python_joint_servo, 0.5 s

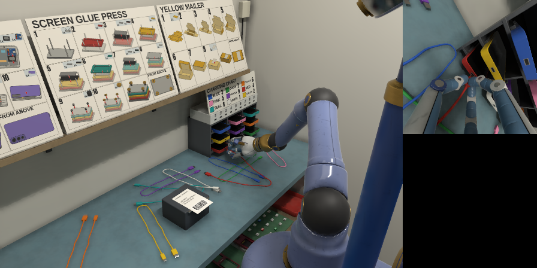R joints 63 56 20 92 100 33 -85, 613 -382 41, 88 0 -47, 22 -88 41, 4, tips 0 -12 146, 4 2 142, -9 9 146. Torso joints 460. Base. Camera -129 665 759, 59 -67 -45, -75 -66 0
arm.servo_j([1.099, 0.983, 0.343, 1.598, 1.742, 0.571, -1.482])
arm.gripper.move(0.004)
arm.move_thumb(0.000, -0.012, 0.146)
arm.move_index(0.004, 0.002, 0.142)
arm.move_middle(-0.009, 0.009, 0.146)
torso.move(0.460)
base.move(0.000, 0.000, 0.000)

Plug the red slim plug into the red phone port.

arm.servo_j([1.087, 0.996, 0.346, 1.576, 1.745, 0.563, -1.469])
arm.gripper.move(0.000)
arm.move_thumb(0.000, -0.005, 0.143)
arm.move_index(0.001, 0.001, 0.140)
arm.move_middle(-0.001, 0.000, 0.141)
